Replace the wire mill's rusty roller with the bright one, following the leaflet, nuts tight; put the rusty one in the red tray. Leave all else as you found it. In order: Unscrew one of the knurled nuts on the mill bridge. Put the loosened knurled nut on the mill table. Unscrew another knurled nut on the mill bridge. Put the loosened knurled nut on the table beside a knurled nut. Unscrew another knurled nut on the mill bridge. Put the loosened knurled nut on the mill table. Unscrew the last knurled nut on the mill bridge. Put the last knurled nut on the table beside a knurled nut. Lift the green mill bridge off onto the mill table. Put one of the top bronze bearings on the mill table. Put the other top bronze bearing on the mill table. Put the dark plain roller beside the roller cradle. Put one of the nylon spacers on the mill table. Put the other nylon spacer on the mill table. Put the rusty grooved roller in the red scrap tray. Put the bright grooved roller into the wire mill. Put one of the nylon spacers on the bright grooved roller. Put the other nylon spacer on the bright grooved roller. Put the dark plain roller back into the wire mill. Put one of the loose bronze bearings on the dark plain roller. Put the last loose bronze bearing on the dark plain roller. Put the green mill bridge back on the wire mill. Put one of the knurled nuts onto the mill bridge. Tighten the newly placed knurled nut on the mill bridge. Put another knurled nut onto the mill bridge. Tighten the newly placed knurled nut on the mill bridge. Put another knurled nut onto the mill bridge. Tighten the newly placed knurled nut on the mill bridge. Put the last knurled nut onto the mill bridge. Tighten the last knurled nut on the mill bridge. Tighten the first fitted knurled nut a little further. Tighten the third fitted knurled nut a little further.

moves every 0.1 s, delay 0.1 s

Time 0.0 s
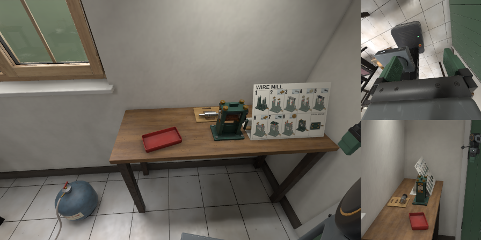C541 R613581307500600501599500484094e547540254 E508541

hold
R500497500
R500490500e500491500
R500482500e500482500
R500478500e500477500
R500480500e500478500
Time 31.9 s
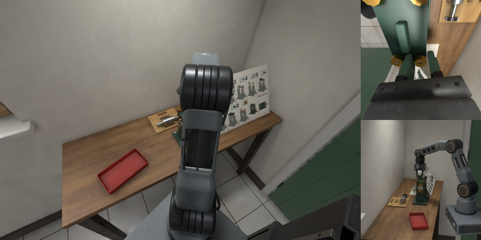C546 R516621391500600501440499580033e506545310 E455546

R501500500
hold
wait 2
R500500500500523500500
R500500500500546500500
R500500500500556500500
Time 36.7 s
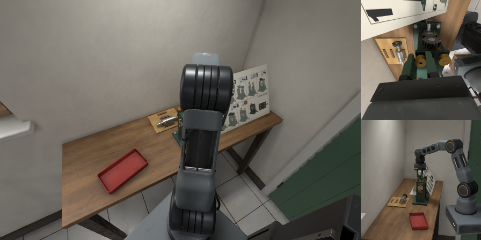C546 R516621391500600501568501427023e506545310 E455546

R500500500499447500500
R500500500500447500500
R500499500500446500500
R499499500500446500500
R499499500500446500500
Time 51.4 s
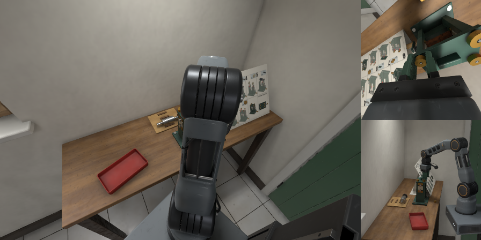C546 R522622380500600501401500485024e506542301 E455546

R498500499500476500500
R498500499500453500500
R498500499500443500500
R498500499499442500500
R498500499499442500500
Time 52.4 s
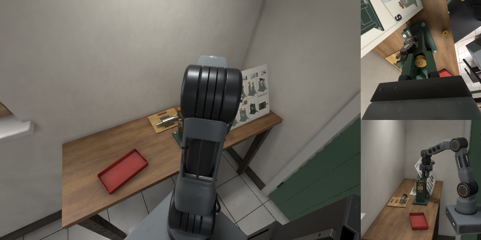C546 R522622380500600501526501403024e506542301 E455546

R498500499499442500500
R499500499499442500500
R499500499499442500500
R499500499499442500500
R499500499499442500500
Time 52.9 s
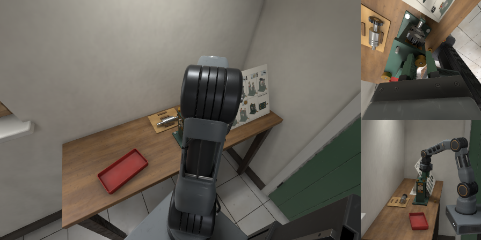C546 R522622380500600501597500474024e506542301 E455546

R499500499499442499500
R499500499499442499500
R499500499499442500500
R499500499500442500500
R499500499500442500500
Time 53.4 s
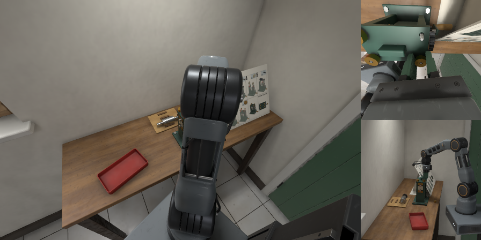C546 R522622380500600501571500570024e506542301 E455546

R499500499500442500500
R499500499500442500500
R499500499500442500500
R499500499500444500510
R499500499500459499500
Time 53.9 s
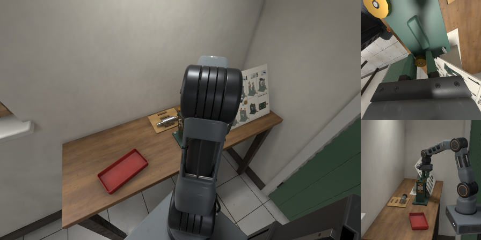C546 R522622380500600501475499597024e506542301 E455546

R499500499500476499500
R499500499500489500500
hold
hold
hold
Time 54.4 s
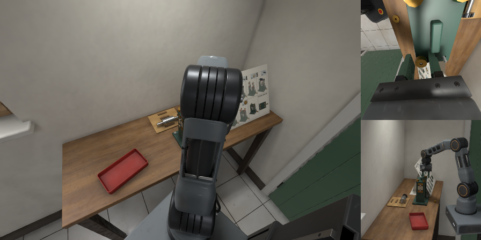C546 R522622379500600501446499584034e506542301 E455546

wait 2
R500500500500523500500
R500500500500546500500
R500500500500556500500
R500500500500557500500
R500500500500557500500
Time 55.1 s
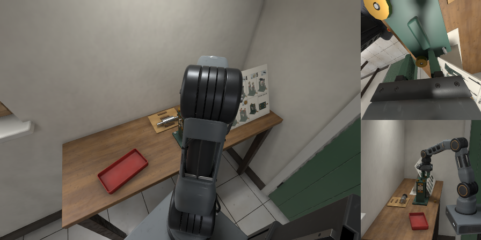C546 R522622379500600501496499600034e506542301 E455546

R500500500500557500500
R500500500500557500500
R500500500500557500500
R500500500500557500500
R500499500500557500500
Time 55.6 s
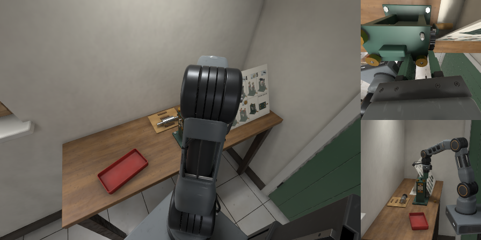C546 R522622379500600500585500553034e506542301 E455546

R500499500500557500500
R500500500501557500500
R500500501501556500500
R500500500500556500500
R500500500500557500500
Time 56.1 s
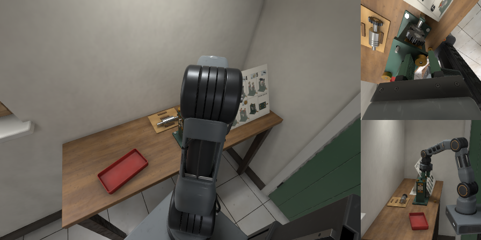C546 R522622380500600501588500453034e506542301 E455546

R500500500500557500500
R500500500500557500500
R500500500500557500500
R500500500501557500500
R500500500501557500500
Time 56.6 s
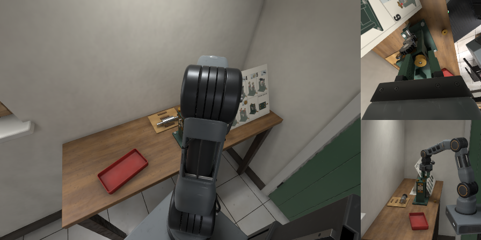C546 R522622379500600500504500400034e506542301 E455546

R500500500500557500500
R500500500500557500500
R500500500500557500500
R499500500500554500466
R500500500500539500500
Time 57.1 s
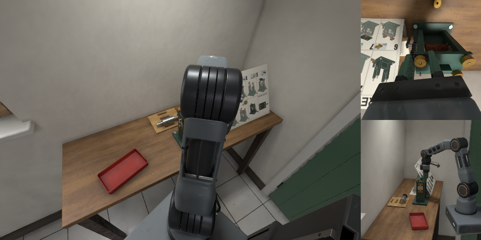C546 R522622379500600500415500447034e506542301 E455546

R500500500500522500500
R500500500500510500500
hold
hold
R498500500
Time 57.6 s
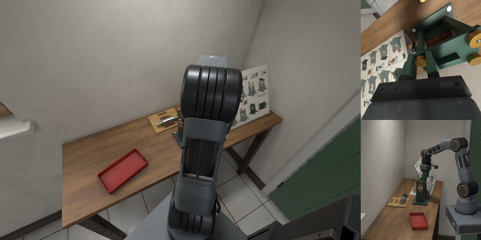C546 R522622380500600500401500485023e506542301 E455546

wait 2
R498500500500476500500
R498500500500453500500
R498500500500443500500
R498500500500442500500
R498500500500442500500
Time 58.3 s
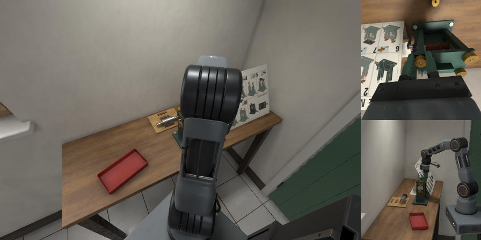C546 R522622380500600500422500437023e506542301 E455546

R498500500500442500500
R498500500500442500500
R498500499500442500500
R498500499500442500500
R497500499499442500500
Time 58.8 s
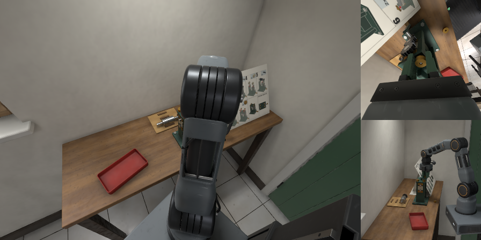C546 R522622380500600501516501401023e506542301 E455546

R497500499499442500500
R498500499499442500500
R498500498499442500500
R498500498499442500500
R498500498499442500500
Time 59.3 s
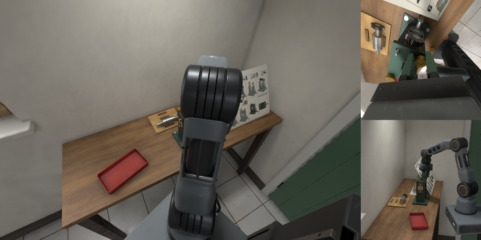C546 R522622380500600501593500464023e506542301 E455546

R499500498499442499500
R499500498499442499500
R499500498499442499500
R499500498499442500500
R499500498499442500500
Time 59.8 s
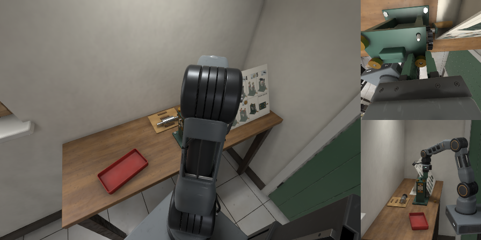C546 R522622380500600501578500563023e506542301 E455546

R499500499500442500500
R500500499500442500500
R500500499499441500500
R500500499500445499510
R500500499500460499500
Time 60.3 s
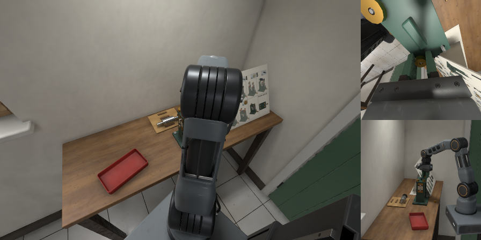C546 R522622380500600501483499599023e507542301 E455546

R500500499499477500500
R500500500499490500500
hold
hold
hold
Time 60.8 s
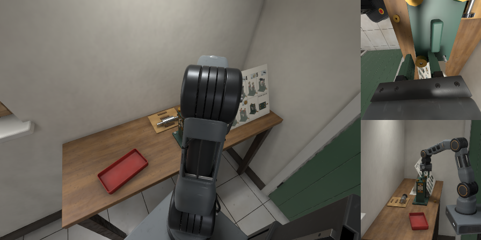C546 R522622380500600500446500584033e506542301 E455546

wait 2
R499500500500523500500
R499500500501547500500
R500500500501556500500
R500499500500557500500
R500499500500557500500
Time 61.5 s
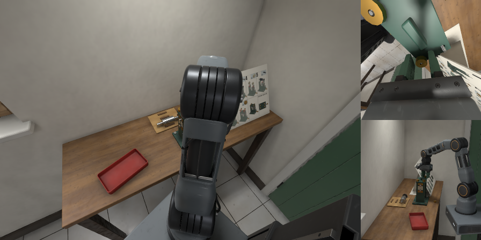C546 R522622380500600501507499600033e506542301 E455546

R500500500500557500500
R500500500500557500500
R500500500500557500500
R500500500500557500500
R500500500500557500500
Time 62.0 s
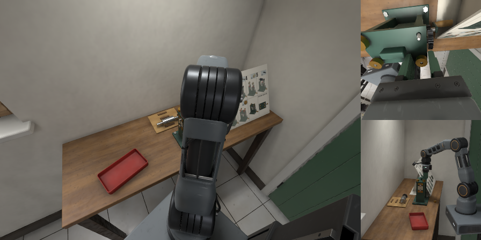C546 R522621380500600500590500544033e506542301 E455546

R500500500500557500500
R500500500501556500500
R500500500501556500500
R500500500500557500500
R500500500500557500500
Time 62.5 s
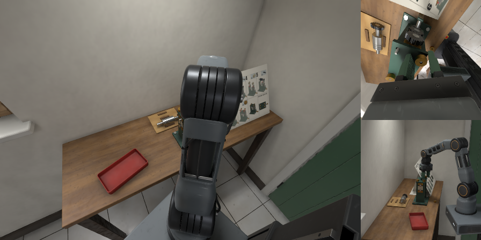C546 R522621380500600501583500444033e506542301 E455546

R500500500500557500500
R500500500500557500500
R500500500500557500500
R500500500501557500500
R500500500501557500500
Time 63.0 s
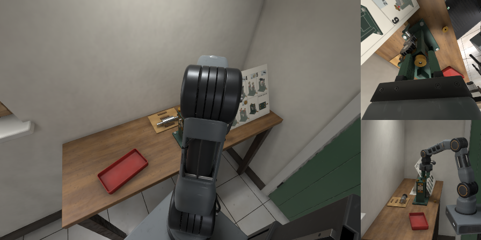C546 R522622380500600500493500400033e506542301 E455546

R500500500500557500500
R500500500500556500500
R500500500500556500500
R500500500500554500467
R500500500500540500500
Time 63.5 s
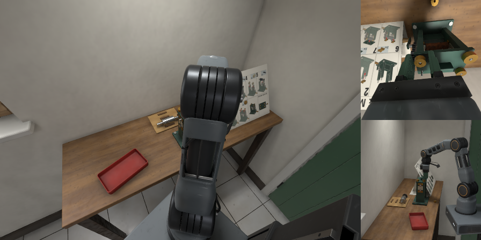C546 R522622380500600500410500455033e506542301 E455546

R500500500500523500500
R500500500500510500500
hold
hold
R498500500
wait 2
R498500500500476500500
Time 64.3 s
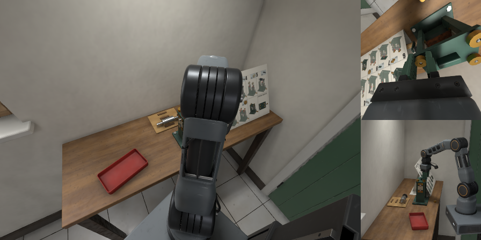C546 R522622380500600500401500485023e506542301 E455546

R498499500500453500500
R498499500500443500500
R498500500500442500500
R498500499500442500500
R498499499500442500500
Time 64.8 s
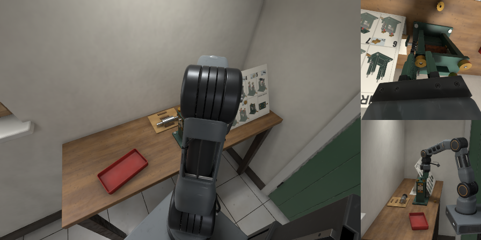C546 R522622380500600500437500422023e506542301 E455546

R498499499500442500500
R498499499500442500500
R498499499500442500500
R498500499499442500500
R498500499499442500500
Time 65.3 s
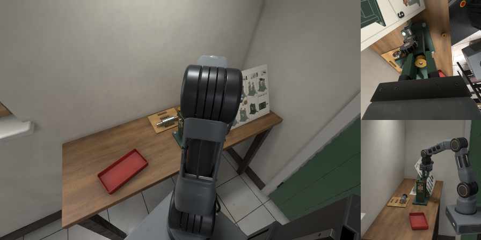C546 R522622380500600501536501407023e506542301 E455546

R498499499499442500500
R498499499499442500500
R498499499499442500500
R499499499499442500500
R499500499499442500500
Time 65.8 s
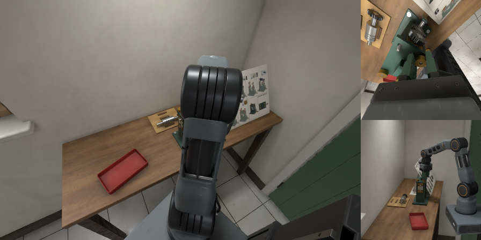C546 R522621380500600501599500485023e506542301 E455546

R499500499500442499500
R499499499500442499500
R499499499500442500500
R499499499500442500500
R499499499500442500500
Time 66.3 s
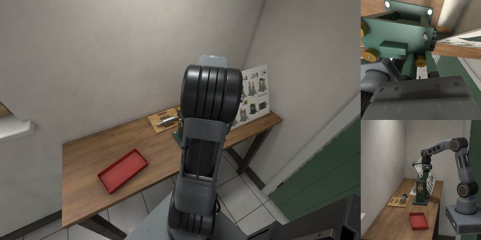C546 R522621380500600501563500578023e506542301 E455546

R499499499500442499500
R499499499500442499500
R499499499500445500510
R499500499499460500500
R499500499499476500500
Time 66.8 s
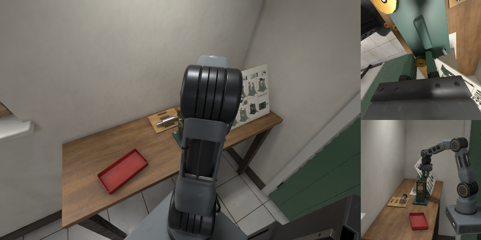C546 R522621380500600501466499594023e506542301 E455546

R499500499500489500500
R499500499500496500500
hold
hold
hold
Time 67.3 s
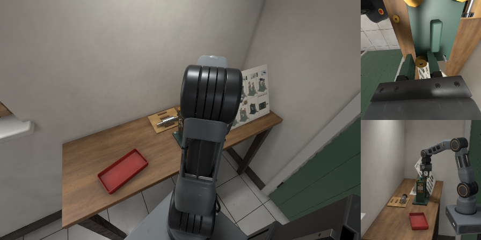C546 R522621379500600500446500584033e506542301 E455546

hold
R500499500500523500500
R500499500500546500500
R500500500500556500500
R500500500500557500500
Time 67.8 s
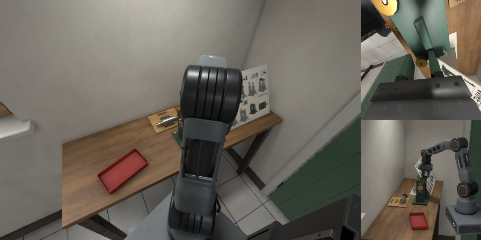C546 R522621379500600500486500599033e506542301 E455546

R500500501500557500500
R500500501500557500500
R500500500500557500500
R500500500500557500500
R500500500500557500500
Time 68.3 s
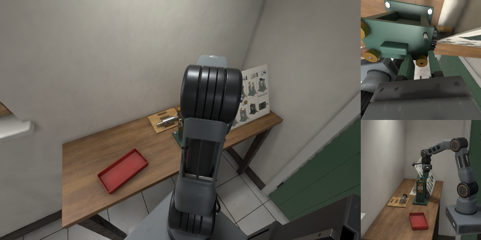C546 R522621380500600500579500562033e506542301 E455546

R500500500500557500500
R500500500500557500500
R500500500500557500500
R500500500500557500500
R500500500500557500500
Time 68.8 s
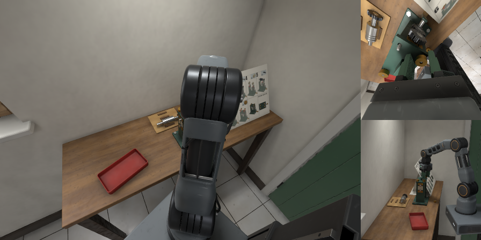C546 R522621380500600500593500462033e506542301 E455546

R500500500500557500500
R500500500500556500500
R500500500500556500500
R500500500500557499500
R500500500500557499500
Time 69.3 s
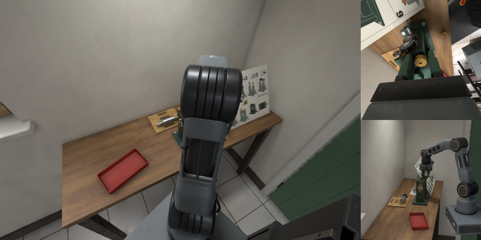C546 R522621380500600500514500401033e506542301 E455546

R500500500501557500500
R500500500501557500500
R500500500500557500500
R500500500500557500500
R500500500500554500466
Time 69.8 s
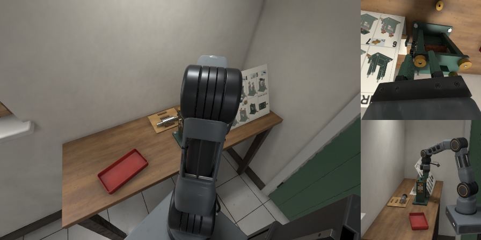C546 R522621380500600500421500438033e506542301 E455546

R500499500500539500500
R500500500500522500500
R500500500500510500500
hold
hold
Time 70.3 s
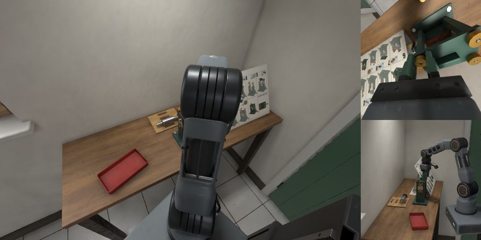C546 R522621380500600500401500485023e506542301 E455546

hold
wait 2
R498500500500478500500
R498500500500455500500
R498500500500446500500
R498500500500445500500
